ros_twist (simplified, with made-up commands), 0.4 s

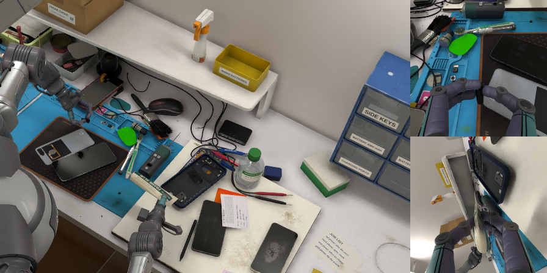R 398 112 93, 49 83 -25, -26 -13 -96, 4, tips 0 -8 95, 8 6 96, -8 9 97. L 277 451 46, 57 -50 -66, -72 -68 -11, 4, tips 0 10 84, 8 -3 84, -8 -8 85. Camera 66 -696 1295, 31 60 -74, 94 -31 13

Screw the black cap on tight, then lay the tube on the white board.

right_twist: {linear: {x: 0.108, y: -0.053, z: 0.000}, angular: {x: 0.47, y: -0.02, z: -0.19}}
right_gripper: {position: 0.000}
right_thumb: {thumb_x: 0.000, thumb_y: 0.000, thumb_z: 0.000}
right_index: {index_x: 0.000, index_y: 0.000, index_z: 0.000}
right_middle: {middle_x: 0.000, middle_y: 0.000, middle_z: 0.000}
left_twist: {linear: {x: 0.056, y: -0.186, z: 0.077}, angular: {x: 0.02, y: 0.39, z: -0.15}}
left_gripper: {position: 0.000}
left_thumb: {thumb_x: 0.000, thumb_y: 0.002, thumb_z: 0.001}
left_index: {index_x: 0.000, index_y: 0.000, index_z: 0.000}
left_middle: {middle_x: 0.000, middle_y: 0.000, middle_z: 0.000}
